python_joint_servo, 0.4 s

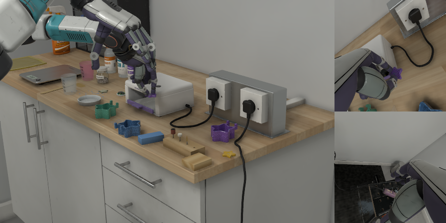R joints 116 24 -77 102 -101 99 -104, 498 2 341, 0 0 -100, 100 0 0, 93, tips 15 -10 122, 21 103 119, 4 105 123, -13 105 119, -28 101 98. L joints 14 91 -10 109 59 -82 79, 440 533 105, -3 -7 -100, -53 -84 8, 0, tips 23 -53 116, 21 -84 123, 7 -36 87, -9 -32 81, -18 -32 72. Torso joints 403. Camera 721 -1047 627, -13 93 -34, 99 12 -3
right.servo_j([2.031, 0.422, -1.346, 1.783, -1.764, 1.734, -1.823])
right.gripper.move(0.093)
right.move_thumb(0.015, -0.010, 0.122)
right.move_index(0.021, 0.103, 0.119)
right.move_middle(0.004, 0.105, 0.123)
right.move_ring(-0.013, 0.105, 0.119)
right.move_little(-0.028, 0.101, 0.098)
left.servo_j([0.238, 1.588, -0.178, 1.901, 1.034, -1.433, 1.380])
left.gripper.move(0.000)
left.move_thumb(0.023, -0.053, 0.116)
left.move_index(0.021, -0.084, 0.123)
left.move_middle(0.007, -0.036, 0.087)
left.move_ring(-0.009, -0.032, 0.081)
left.move_little(-0.018, -0.032, 0.072)
torso.move(0.403)

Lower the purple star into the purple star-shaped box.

right.servo_j([2.028, 0.424, -1.344, 1.787, -1.767, 1.736, -1.821])
left.servo_j([0.578, 1.514, -0.481, 1.891, 1.014, -1.483, 1.345])
left.move_thumb(0.023, -0.055, 0.115)
left.move_index(0.021, -0.081, 0.123)
left.move_middle(0.006, -0.036, 0.088)
torso.move(0.404)
